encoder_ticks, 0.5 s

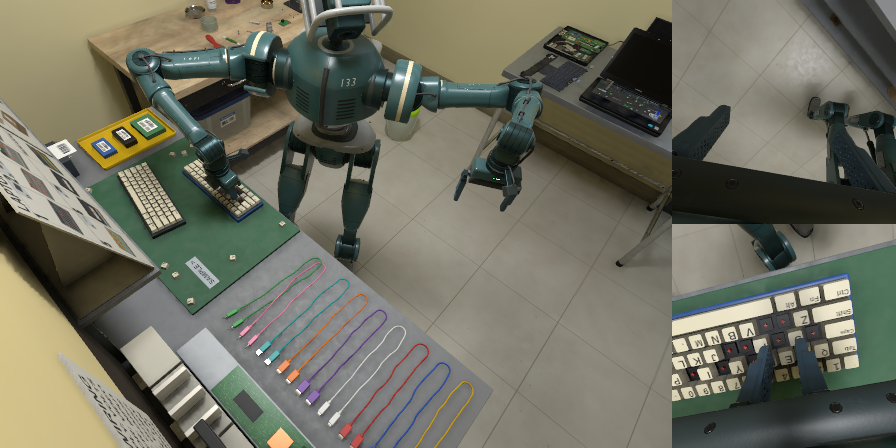R joints 98 64 -118 125 -88 71 87, 324 -243 855, -15 8 -98, 48 87 0, 25. L joints 32 102 -15 109 105 -102 16, 322 472 1069, 0 0 -100, 0 -100 0, 110. Torso joints 373. Base. Camera 1074 210 1825, -60 -8 -80, -24 97 8
3166,2773,705,3466,1041,2858,3039,25,2410,3206,1872,3289,3246,884,2230,110,373,0,0,2048

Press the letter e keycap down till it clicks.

3172,2774,711,3463,1058,2868,3032,0,2410,3206,1872,3289,3246,884,2230,110,373,0,0,2048
